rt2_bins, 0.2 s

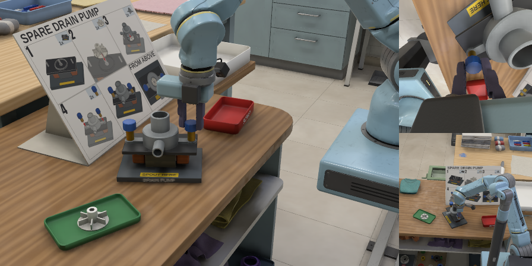R 395 369 107, 0 0 -100, 99 16 0, 24. Camera -48 1151 547, 43 -78 -46, -87 -49 1

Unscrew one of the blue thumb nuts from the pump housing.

0 130 125 128 128 129 207 255
